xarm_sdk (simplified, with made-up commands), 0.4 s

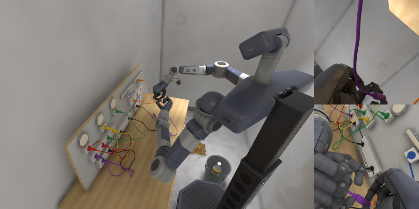R 565 135 192, 5 0 -100, 6 100 0, 1, tips 18 35 107, 18 57 108, 6 45 62, -10 43 56, -22 42 51. L 536 135 217, 98 -6 19, 6 100 0, 11, tips 17 -28 107, 18 -66 108, 6 -43 75, -10 -40 66, -22 -39 60. Base. Camera -244 697 878, 67 -45 -59, -55 -84 2
right.set_servo_cartesian([564.9, 134.5, 192.0, 179.8, 2.8, 176.5])
right.set_gripper_position(11)
right.move_thumb(17.6, 34.6, 106.8)
right.move_index(18.5, 56.8, 107.7)
right.move_middle(6.5, 44.8, 62.5)
right.move_ring(-10.1, 43.3, 55.8)
right.move_little(-21.9, 41.8, 50.8)
left.set_servo_cartesian([535.6, 135.4, 216.8, 0.9, 78.9, -2.7])
left.set_gripper_position(100)
left.move_thumb(17.0, -28.2, 107.0)
left.move_index(17.6, -65.6, 108.1)
left.move_middle(6.2, -43.3, 74.5)
left.move_ring(-9.9, -40.2, 66.3)
left.move_little(-21.7, -39.1, 59.9)
base.move(0.0, 0.0, 0.0)

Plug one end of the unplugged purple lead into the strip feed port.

right.set_servo_cartesian([564.9, 134.6, 191.9, 179.8, 2.8, 176.5])
right.set_gripper_position(0)
right.move_thumb(18.4, 39.5, 104.9)
right.move_index(19.5, 51.8, 105.5)
right.move_middle(6.5, 44.6, 63.2)
right.move_ring(-10.2, 43.5, 55.6)
right.move_little(-21.3, 41.3, 51.3)
left.set_servo_cartesian([537.2, 133.9, 210.0, -0.8, 77.4, -3.5])
left.set_gripper_position(88)
left.move_thumb(17.0, -30.6, 107.0)
left.move_index(17.6, -63.1, 108.1)
left.move_middle(6.1, -43.3, 74.6)
left.move_ring(-9.9, -40.2, 66.4)
left.move_little(-21.5, -39.1, 60.0)
base.move(0.1, 0.1, 0.0)
